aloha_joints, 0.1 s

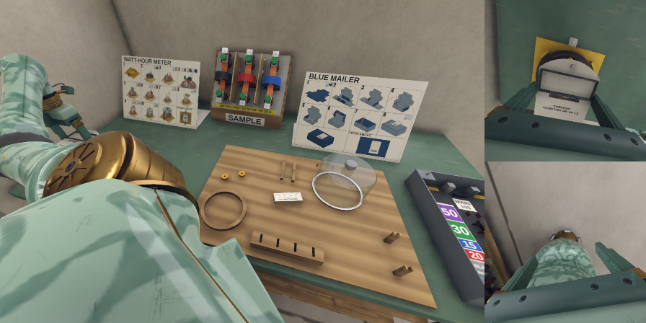R joints 28 23 -115 50 -161 26 -58, 167 -253 440, -1 0 -100, -63 -78 0, 110. L joints 123 130 -72 53 105 -136 9, -105 780 998, 1 0 -100, 69 -72 0, 99. Torso joints 328. Base. Head 58 44. Camera 112 70 1368, 38 61 -69, 85 -52 0
[2.140, 2.275, -1.261, 0.916, 1.827, -2.380, 0.159, 0.90, 0.487, 0.404, -2.014, 0.875, -2.810, 0.455, -1.011, 1.00, 0.328, 0.000, 0.000, 0.000, 1.019, 0.767]

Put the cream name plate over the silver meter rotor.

[2.144, 2.274, -1.265, 0.914, 1.821, -2.374, 0.154, 0.81, 0.487, 0.404, -2.015, 0.875, -2.810, 0.455, -1.011, 1.00, 0.328, 0.000, 0.000, 0.000, 1.019, 0.767]
